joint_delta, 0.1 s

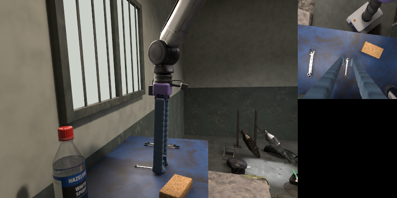R joints -23 37 106 3 33 -25, 666 285 26, 4 5 -100, -72 70 0, 32. Torso joints 211. Camera 73 634 371, 88 -46 -14, -47 -88 -4

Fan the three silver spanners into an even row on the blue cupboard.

R500493500500507500504
